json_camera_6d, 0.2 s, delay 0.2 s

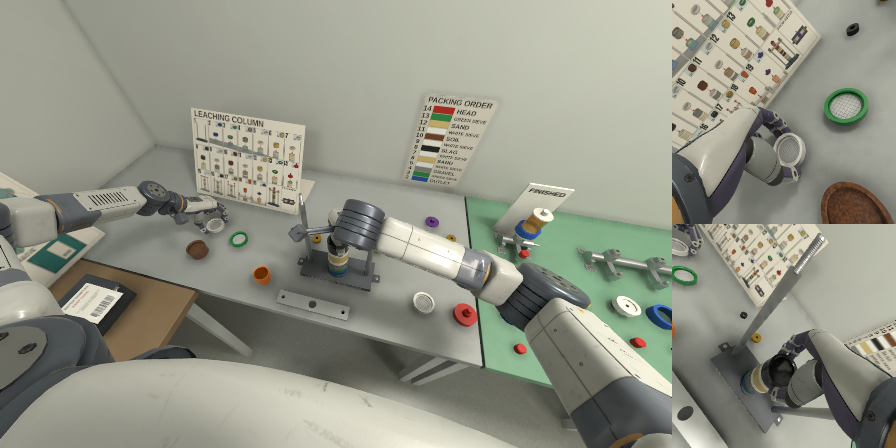R 6 46 608, -1 63 78, -15 -77 62, 48, tips 15 15 124, 24 79 125, 6 78 125, -10 42 56, -22 42 51. L -410 -1 818, 0 63 78, -61 62 -49, 53, tips 15 -9 125, 24 -76 126, 6 -77 126, -10 -40 66, -21 -39 60. Base. Head 15 51. Camera 654, 0 -63 -78
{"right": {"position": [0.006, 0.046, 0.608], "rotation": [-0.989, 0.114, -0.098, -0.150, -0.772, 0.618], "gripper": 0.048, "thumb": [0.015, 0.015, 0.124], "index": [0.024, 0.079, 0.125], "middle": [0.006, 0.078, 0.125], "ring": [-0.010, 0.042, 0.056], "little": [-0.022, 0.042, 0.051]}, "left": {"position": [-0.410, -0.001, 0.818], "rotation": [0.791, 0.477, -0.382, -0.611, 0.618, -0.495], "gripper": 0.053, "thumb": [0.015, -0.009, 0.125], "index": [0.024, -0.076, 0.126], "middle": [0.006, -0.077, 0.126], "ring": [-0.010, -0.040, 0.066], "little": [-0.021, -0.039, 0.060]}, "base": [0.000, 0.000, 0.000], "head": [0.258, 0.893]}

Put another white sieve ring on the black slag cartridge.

{"right": {"position": [0.006, 0.049, 0.612], "rotation": [-0.989, 0.115, -0.096, -0.150, -0.769, 0.622], "gripper": 0.033, "thumb": [0.018, 0.052, 0.114], "index": [0.022, 0.058, 0.122], "middle": [0.005, 0.060, 0.120], "ring": [-0.010, 0.042, 0.056], "little": [-0.021, 0.042, 0.051]}, "left": {"position": [-0.410, -0.002, 0.819], "rotation": [0.791, 0.476, -0.383, -0.611, 0.618, -0.495], "gripper": 0.033, "thumb": [0.018, -0.048, 0.116], "index": [0.022, -0.058, 0.122], "middle": [0.005, -0.059, 0.119], "ring": [-0.010, -0.040, 0.063], "little": [-0.021, -0.039, 0.057]}, "base": [0.000, 0.000, 0.000], "head": [0.259, 0.892]}
